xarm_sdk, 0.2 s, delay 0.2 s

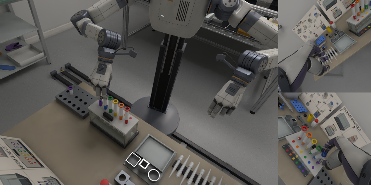R 603 -136 1015, -2 -1 -100, 99 14 -2, 24, tips 15 26 124, 24 65 125, 6 65 126, -10 42 58, -21 40 52. L 519 300 1043, 0 0 -100, -94 35 0, 16, tips 15 -31 124, 24 -62 125, 7 -63 125, -10 -40 66, -21 -39 59. Camera 1085 157 1593, -68 -20 -71, -37 92 9
right.set_servo_cartesian([603.1, -135.6, 1014.7, -178.7, 0.6, 97.8])
right.set_gripper_position(215)
right.move_thumb(15.1, 25.7, 124.2)
right.move_index(24.0, 64.6, 125.4)
right.move_middle(6.0, 65.4, 125.5)
right.move_ring(-9.6, 41.8, 57.7)
right.move_little(-21.4, 40.5, 52.2)
left.set_servo_cartesian([519.3, 300.1, 1042.6, -179.8, -0.1, -110.2])
left.set_gripper_position(143)
left.move_thumb(14.5, -31.2, 124.5)
left.move_index(24.2, -62.0, 124.9)
left.move_middle(6.7, -62.7, 125.3)
left.move_ring(-10.0, -40.3, 66.1)
left.move_little(-21.0, -39.2, 59.2)

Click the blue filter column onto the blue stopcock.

right.set_servo_cartesian([587.4, -138.4, 1033.1, -178.6, 0.6, 97.8])
right.set_gripper_position(248)
right.move_thumb(15.1, 24.6, 124.2)
right.move_index(24.0, 68.9, 125.3)
right.move_middle(6.0, 68.7, 125.5)
right.move_ring(-9.6, 40.9, 64.4)
right.move_little(-21.8, 39.7, 57.0)
left.set_servo_cartesian([519.3, 300.2, 1042.7, -179.8, -0.1, -110.2])
left.set_gripper_position(141)
left.move_thumb(14.7, -31.4, 124.4)
left.move_index(24.2, -62.4, 125.0)
left.move_middle(6.7, -62.0, 125.2)
left.move_little(-20.7, -39.2, 59.3)
